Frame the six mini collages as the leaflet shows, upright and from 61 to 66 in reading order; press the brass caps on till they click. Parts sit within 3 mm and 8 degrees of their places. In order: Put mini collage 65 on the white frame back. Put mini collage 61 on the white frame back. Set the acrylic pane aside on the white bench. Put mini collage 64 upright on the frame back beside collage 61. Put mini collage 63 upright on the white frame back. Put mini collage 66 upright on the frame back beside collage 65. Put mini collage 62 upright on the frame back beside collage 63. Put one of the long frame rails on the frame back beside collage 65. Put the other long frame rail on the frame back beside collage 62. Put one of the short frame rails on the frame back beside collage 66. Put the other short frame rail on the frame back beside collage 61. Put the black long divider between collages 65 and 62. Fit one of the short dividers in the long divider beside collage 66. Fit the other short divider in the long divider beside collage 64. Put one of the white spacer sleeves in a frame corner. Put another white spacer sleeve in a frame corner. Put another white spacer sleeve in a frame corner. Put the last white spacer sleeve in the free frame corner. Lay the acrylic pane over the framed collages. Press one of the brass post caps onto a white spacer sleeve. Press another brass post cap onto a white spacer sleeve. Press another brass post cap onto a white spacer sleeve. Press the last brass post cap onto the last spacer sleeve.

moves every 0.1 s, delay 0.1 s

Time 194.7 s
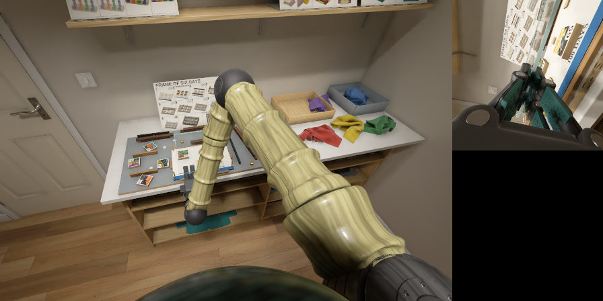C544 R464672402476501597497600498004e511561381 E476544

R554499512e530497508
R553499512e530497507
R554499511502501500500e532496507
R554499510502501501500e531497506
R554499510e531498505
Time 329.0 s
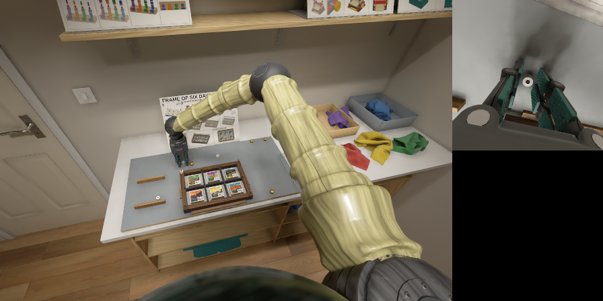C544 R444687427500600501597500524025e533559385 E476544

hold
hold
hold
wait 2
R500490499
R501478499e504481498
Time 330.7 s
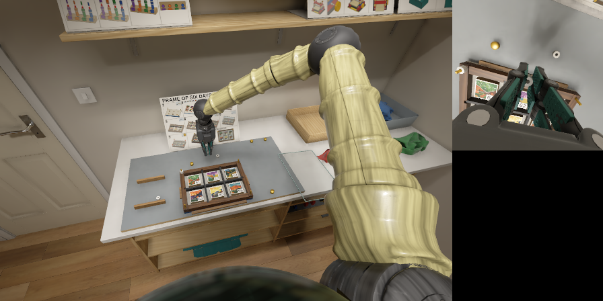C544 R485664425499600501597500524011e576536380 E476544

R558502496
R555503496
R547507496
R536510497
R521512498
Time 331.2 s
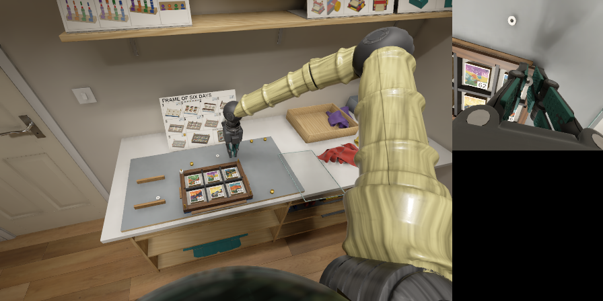C544 R512666423499600500597500524011e597537373 E476544

R509511499
R502507499
hold
R500500500
R500500500
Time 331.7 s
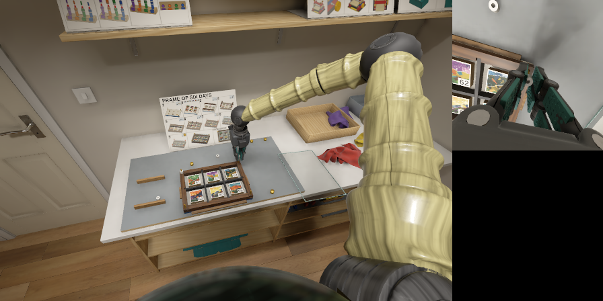C544 R517670423500600500597500524011e599539373 E476544

hold
R499503499
R499506499500501500500
R499506499
R500505500
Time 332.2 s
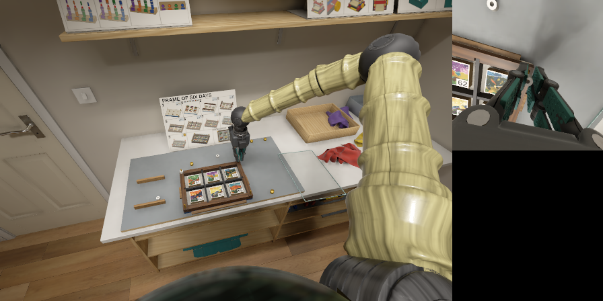C544 R517672422500600500597500523011e598540374 E476544

R500505500
R500507500
R499508500
R499509499
R500508499
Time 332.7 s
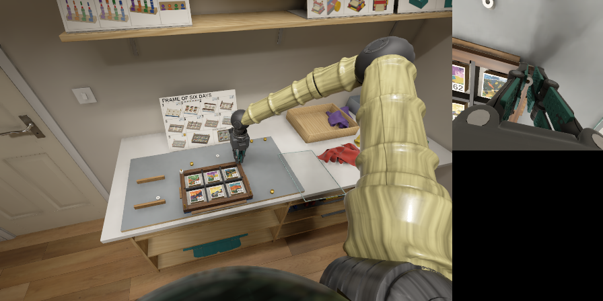C544 R517676422500600500597500523011e596542375 E476544

R500506500
R499504500
R499503499
hold
hold
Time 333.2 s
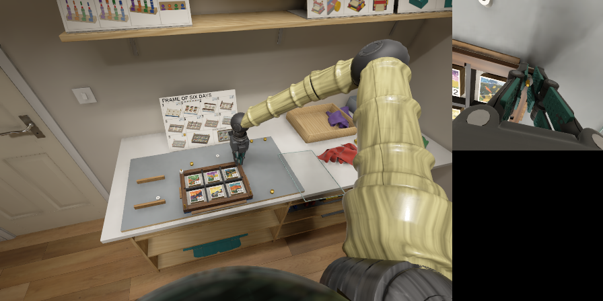C544 R517679422500600500597500523011e596543376 E476544

hold
R500499500500500500510
hold
hold
hold
R500495499
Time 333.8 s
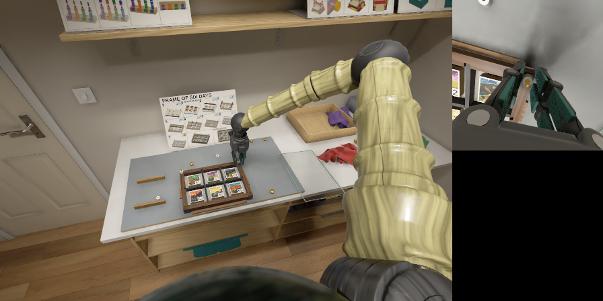C544 R517679423500600500597500523021e596543376 E476544

R500486499
R496479501
R489479506
R478486513499500499517
R466494521
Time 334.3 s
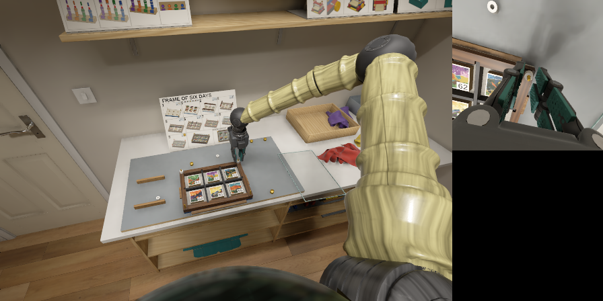C544 R514671425500600500597500523021e593540376 E476544

R457501526
R454505528501500500500
R459510524
R470518518
R482521511
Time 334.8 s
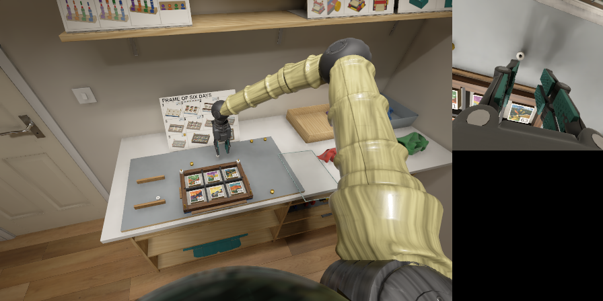C544 R492675438501600499597499523038e572547383 E476544

R492518505
R499511501
R501505499
hold
hold
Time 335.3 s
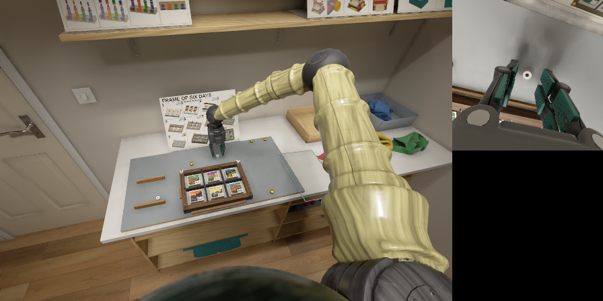C544 R490680439500600500597500523038e569551384 E476544

hold
R500507499500499500486
R500514499
R499515499
R499511500
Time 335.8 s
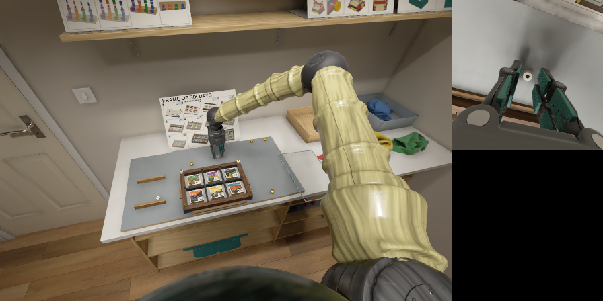C544 R490684439500600500597500524024e568553385 E476544

R499506499
R500502499
hold
R500499500500500500476
hold
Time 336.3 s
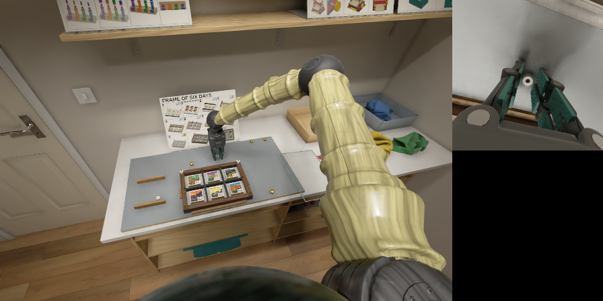C544 R490687439500600500597500524024e567554385 E476544

hold
hold
hold
hold
R499489500
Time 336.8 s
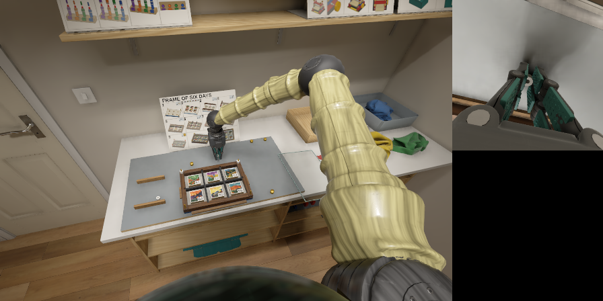C544 R490687439500600500597500524011e567554385 E476544

R500477498
R504462492
R510456482
R518460470
R525471459
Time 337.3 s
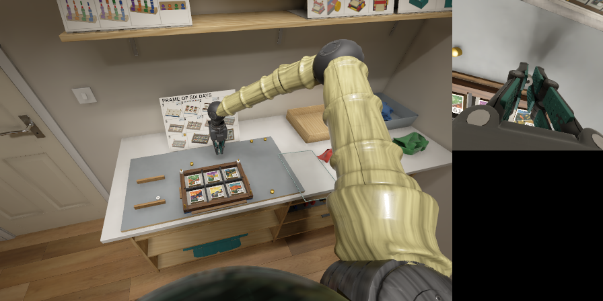C544 R494669432500600501597500524011e578541381 E476544

R529483453
R530492450
R531498449
R531500448
R531500448
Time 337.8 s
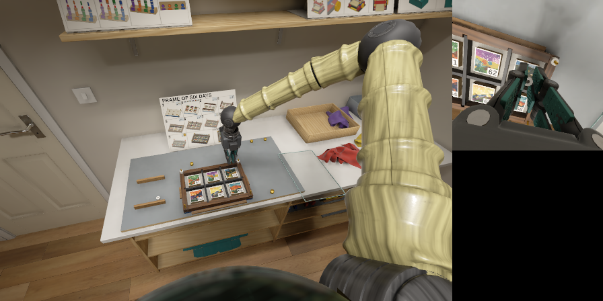C544 R510664407500600501597500524011e598531371 E476544

R531501448
R531502449
R530504450
R525507457
R520510465
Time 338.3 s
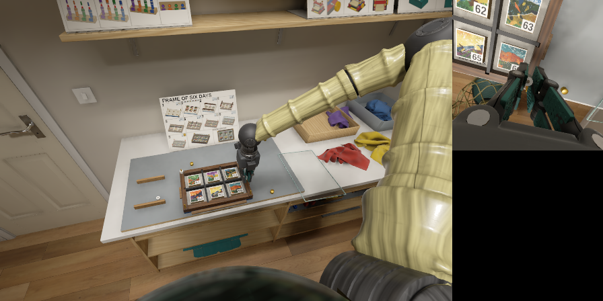C544 R526666379500600501597500524011e615530362 E476544

R512513478
R505513490
R501508497
hold
hold
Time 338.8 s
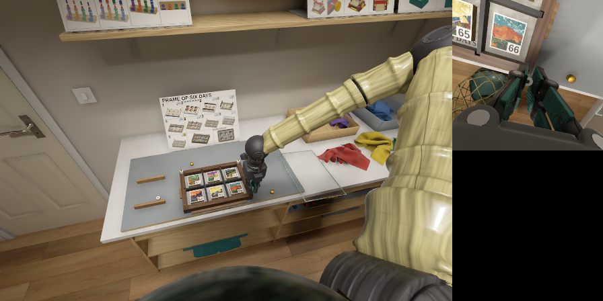C544 R529670375500600500597500524011e617532361 E476544

hold
R498502500
R498505500499501500500
R498506500
R499505500
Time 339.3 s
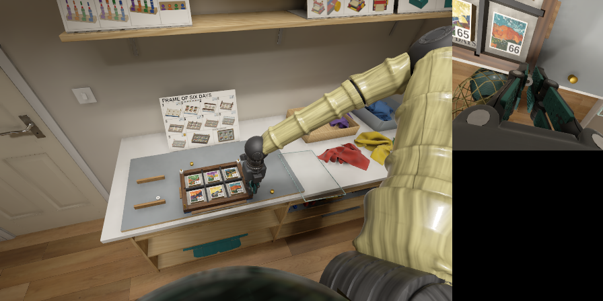C544 R528672375500600499597500523011e616533362 E476544

R500506500
R500507500
R499509500
R499509500
R499508500
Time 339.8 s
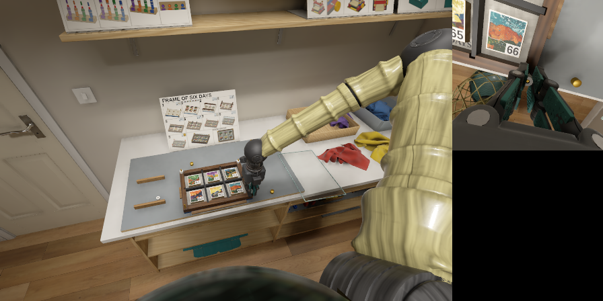C544 R528676375501600499597500523011e614535364 E476544

R499506500
R499504500
R500503500
hold
hold
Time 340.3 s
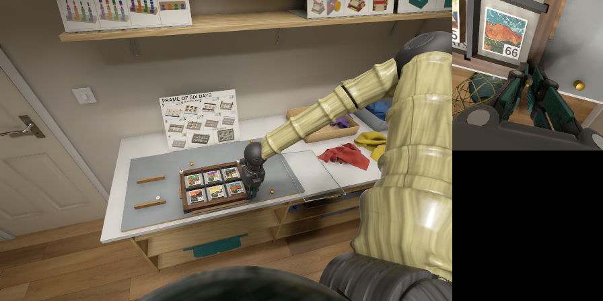C544 R528679375500600499597500523011e613536365 E476544

hold
R499500500500500500511
hold
hold
hold
R500495499
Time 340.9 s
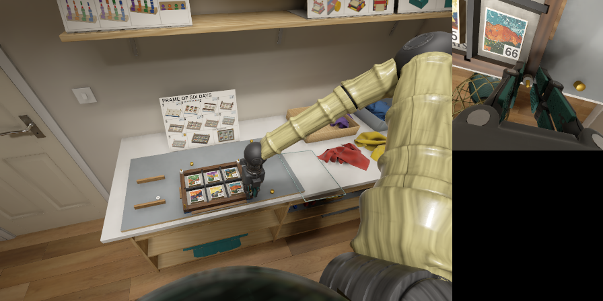C544 R528679375500600499597500523022e613536365 E476544

R500486499
R495480499
R487479499500499500500
R473483500500498500517
R458489501500498500500e463492517
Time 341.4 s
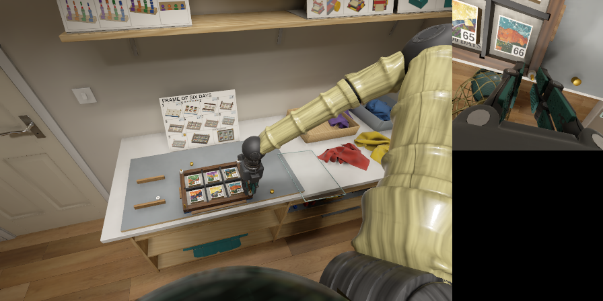C544 R523670375500600500597500524022e611531365 E476544

R447494501500497499500e450495523
R444496501500496500500e445495522
R444498500500496501500e445498520
R444499500500496501500e446499517
R443500501500496501500e447502515
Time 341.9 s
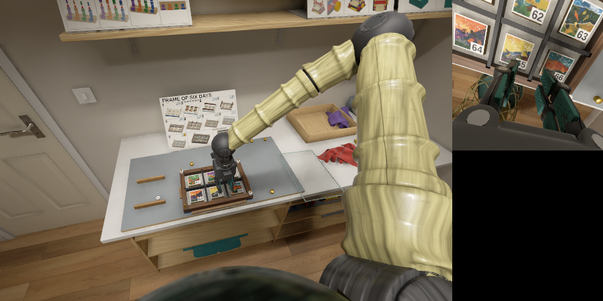C544 R494668376501600499595500531039e582529376 E476544

R443500501500495500500e449505513
R444499500501495500500e450505510
R445499500501495501500e451505507
R444499501500495501500
R444500501500496501500
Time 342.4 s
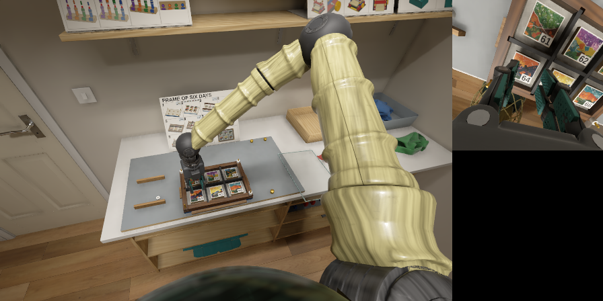C544 R460668376501600499592499540039e554532381 E476544

R444501501500496501500
R444501501500496501500
R445503501501496501500
R446507500501496501500
R453513500501497501500
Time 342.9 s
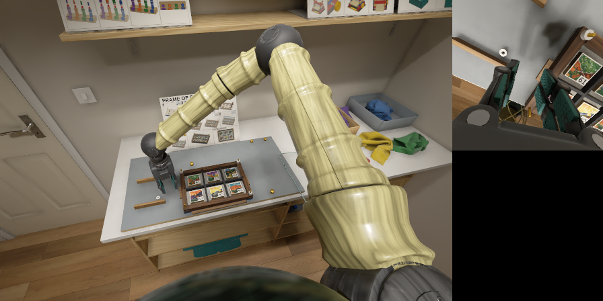C544 R434669376501600500589500546039e529538381 E476544

R464519501500498501500
R478521501
R491517501
R499511501
hold
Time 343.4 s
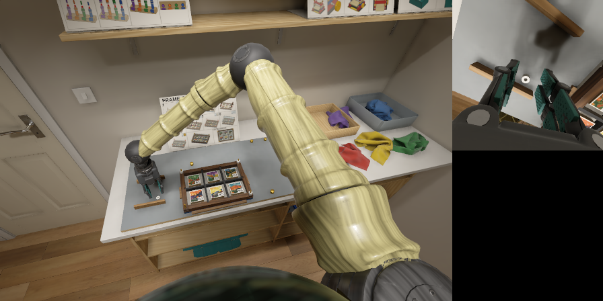C544 R423678376500600499588500547039e518547381 E476544

hold
hold
R500509499501499500486
R500518499
R500520499
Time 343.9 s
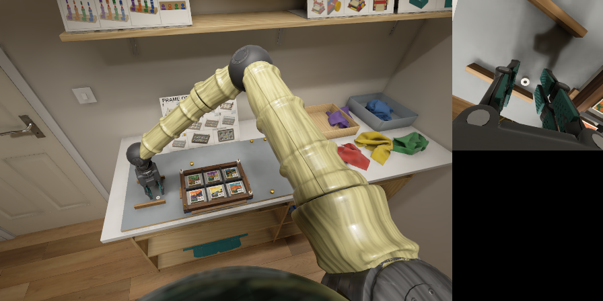C544 R423682376500600500588500548025e516549381 E476544

R500515501
R500508500
hold
hold
R500499500500500500475
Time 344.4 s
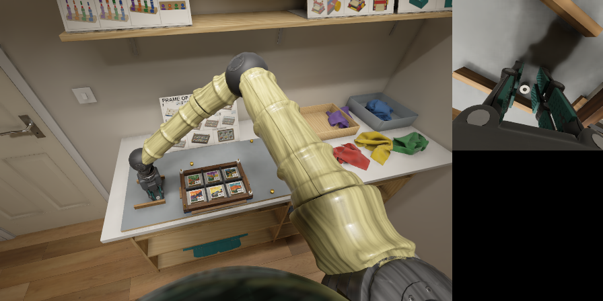C544 R423686376500600500588500548025e515552381 E476544

hold
hold
R500500500
hold
hold
R500491500
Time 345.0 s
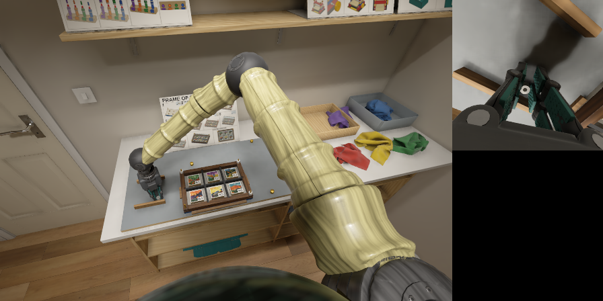C544 R423686376500600500588500548015e516552381 E476544

R501480499
R504467497500497500500
R510460494500494500500
R521462490500489499500
R530472485499484499500
